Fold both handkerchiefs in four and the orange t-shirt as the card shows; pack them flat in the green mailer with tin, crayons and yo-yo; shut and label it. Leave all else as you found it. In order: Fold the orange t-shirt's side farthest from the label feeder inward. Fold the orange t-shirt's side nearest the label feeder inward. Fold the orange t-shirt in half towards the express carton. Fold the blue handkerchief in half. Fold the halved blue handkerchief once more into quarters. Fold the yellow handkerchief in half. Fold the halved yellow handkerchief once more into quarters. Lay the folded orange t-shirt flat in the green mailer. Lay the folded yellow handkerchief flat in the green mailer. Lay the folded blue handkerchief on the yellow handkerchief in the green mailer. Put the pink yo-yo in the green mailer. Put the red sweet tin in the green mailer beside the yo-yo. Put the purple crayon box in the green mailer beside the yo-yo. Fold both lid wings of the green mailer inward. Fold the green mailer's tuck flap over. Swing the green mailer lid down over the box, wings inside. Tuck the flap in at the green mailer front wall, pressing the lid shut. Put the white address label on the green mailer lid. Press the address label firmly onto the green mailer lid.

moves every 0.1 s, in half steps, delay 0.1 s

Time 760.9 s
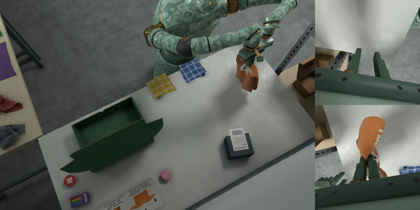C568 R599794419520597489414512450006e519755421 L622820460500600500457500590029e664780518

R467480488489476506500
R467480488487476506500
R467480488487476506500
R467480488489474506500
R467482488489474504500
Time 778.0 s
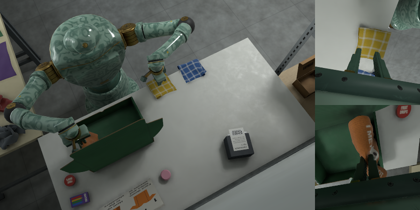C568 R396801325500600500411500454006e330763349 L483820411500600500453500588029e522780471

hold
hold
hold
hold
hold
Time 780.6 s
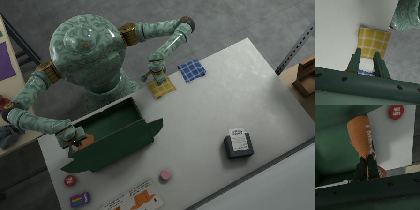C568 R391802323496600498411496454006e327764349 L483820411500600500453500588029e522780471

R502518502
R505522503
R507520507
R512514508
R518510511498500502500
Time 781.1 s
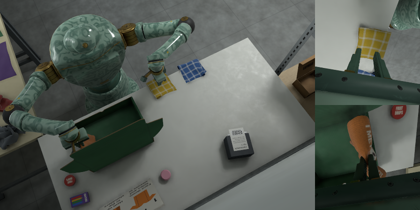C568 R392808323495600498411495454006e327766348 L483820411500600500453500588029e522780471

R523508512
R525506514498502502500
R527502515
R527500515498500502500
R530500517
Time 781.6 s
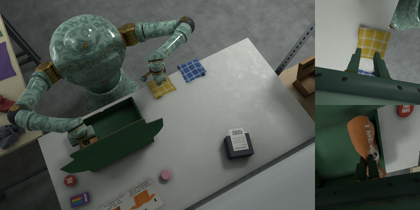C568 R399809327493600496411492455006e333765347 L483820411500600500453500588029e522780471

R532500519498500502500
R534502518498500502500
R534502518498500502500
R532502517498500502500
R530502517498500502500
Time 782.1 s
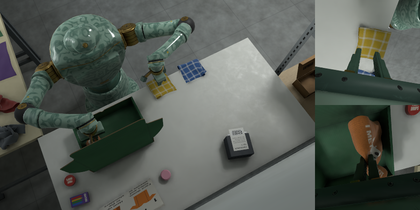C568 R408810331490599495411489455006e342763348 L483820411500600500453500588029e522780471

R530504517498500502500
R530504517498500502500
R530506517498500502500
R530506517498500502500
R530508517498500502500
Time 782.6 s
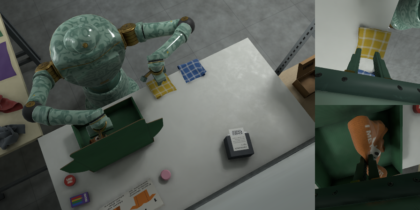C568 R416812335488599494412486455006e351762349 L483820411500600500453500588029e522780471

R530510517498500502500
R527510515496500503500
R527512515
R527514515498500502500
R527516515498502502500e533512504
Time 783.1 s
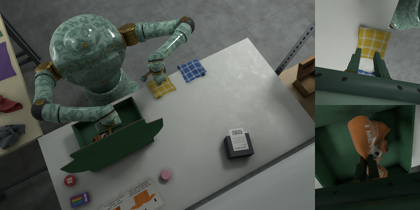C568 R424815340485599492412483455006e360762351 L483820411500600500453500588029e522780471

R527520515498500502500
R527522515498500502500
R527520515498500502500
R525520516498500502500
R525522514
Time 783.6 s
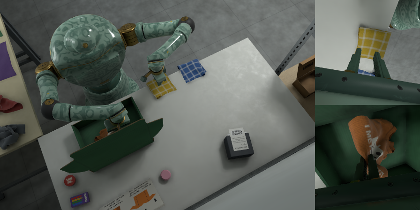C568 R432821344482598491413480455006e369765353 L483820411500600500453500588029e522780471

R525524514
R525526514
R527528513
R525526514
R525526514
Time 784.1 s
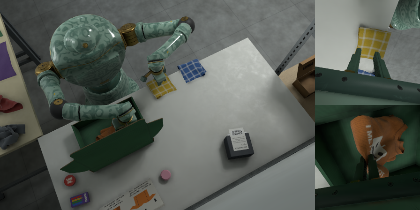C568 R439829347482598491413479456006e376770355 L483820411500600500453500588029e522780471

R523526512
R523528514
R523526512500500498500
R523524512501500496500
R521524512503500493500
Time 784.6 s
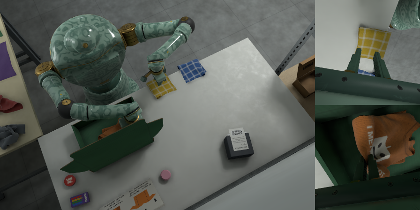C568 R446836350482598491413480456006e383775357 L483820411500600500453500588029e522780471

R520524511503500493500
R518524511503500493500
R514520510503500493500
R512518508
R509514506501500496500
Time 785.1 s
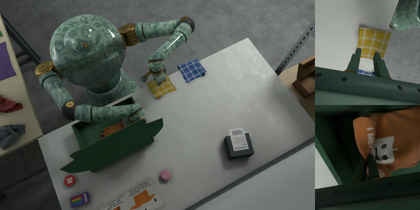C568 R451843353488599494412486455006e385780357 L483820411500600500453500588029e522780471

R507512505501500496500
R505510503503500495500
R505506503
R500500502500500498500
hold
